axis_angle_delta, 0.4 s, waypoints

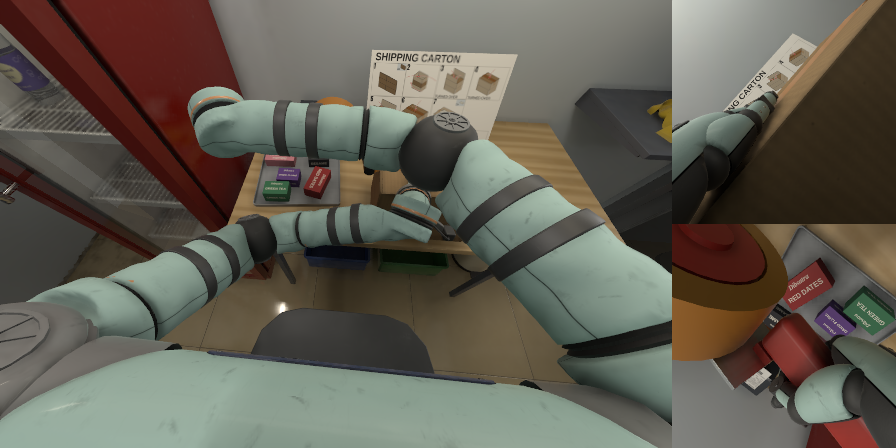R 536 155 291, 99 -13 7, 8 2 -100, 0, tips 26 58 82, 17 38 90, 5 28 70. L 457 -152 147, 44 -12 -89, -86 23 -46, 25, tips 47 -87 62, 22 -122 80, 4 -129 86. Base. Camera 92 7 572, 51 5 -86, 9 -100 0

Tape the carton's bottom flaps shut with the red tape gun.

right position: 0.0 0.4 -1.8; rotation: -0.96 0.29 0.00 2.7; thumb: -0.5 1.1 -1.2; index: -0.1 -1.2 -1.0; middle: 0.0 0.1 -0.6
left position: 0.2 0.0 -0.8; rotation: 0.22 0.20 -0.95 0.8; thumb: 0.0 0.0 0.0; index: 0.0 0.0 0.0; middle: 0.1 0.0 0.0
base: 0.0 0.0 0.0
